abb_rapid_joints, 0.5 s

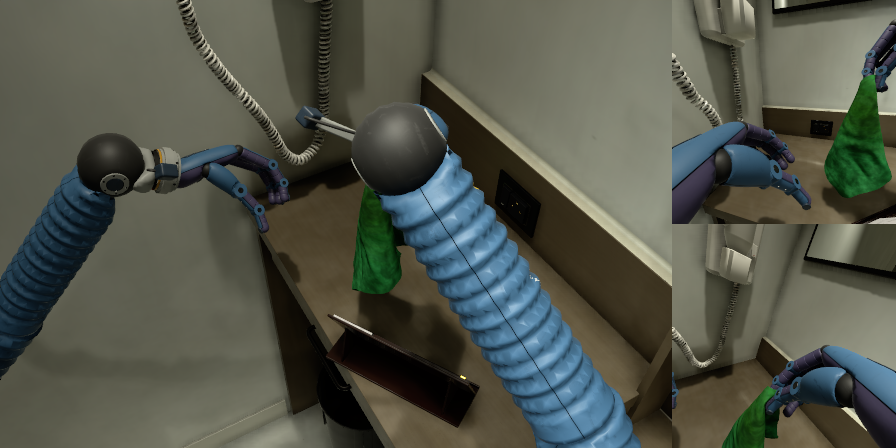R joints 54 43 -23 128 43 -100 69, 664 -248 313, 30 34 -89, 93 -32 19, 0, tips 14 35 144, 24 47 143, 6 47 143, -10 42 137. L joints 41 17 -30 119 44 -74 55, 670 -67 191, -2 -72 -70, -97 19 -17, 42, tips 15 -13 144, 23 -69 142, 6 -70 142, -10 -70 138. Torso joints 357. Camera 52 -406 846, 66 25 -71, 31 -95 -5
T_ROB_R: MoveAbsJ [54.1,43.3,-22.5,128.4,43.2,-100.2,69.2], vmax, fine, tool0;
T_ROB_R: g_MoveTo 0.0;
T_ROB_R: Set_thumb [14.3,34.9,143.8];
T_ROB_R: Set_index [24.5,46.8,143.2];
T_ROB_R: Set_middle [5.8,47.3,142.9];
T_ROB_R: Set_ring [-10.3,42.1,137.4];
T_ROB_L: MoveAbsJ [41.2,16.8,-29.8,118.6,43.8,-74.3,54.9], vmax, fine, tool0;
T_ROB_L: g_MoveTo 41.8;
T_ROB_L: Set_thumb [14.9,-12.7,144.2];
T_ROB_L: Set_index [22.8,-69.5,142.0];
T_ROB_L: Set_middle [6.0,-69.6,142.1];
T_ROB_L: Set_ring [-10.5,-70.1,137.6];
Set_torso [357.0];

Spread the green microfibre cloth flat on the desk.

T_ROB_R: MoveAbsJ [52.5,45.8,-21.1,127.4,50.6,-87.7,51.1], vmax, fine, tool0;
T_ROB_R: Set_thumb [16.0,52.5,141.8];
T_ROB_R: Set_index [20.6,35.7,138.5];
T_ROB_R: Set_middle [5.6,41.6,139.4];
T_ROB_L: g_MoveTo 41.5;
T_ROB_L: Set_thumb [14.9,-12.5,143.8];
T_ROB_L: Set_index [22.8,-69.4,142.1];
T_ROB_L: Set_middle [6.0,-69.5,142.1];
T_ROB_L: Set_ring [-10.5,-70.0,137.6];
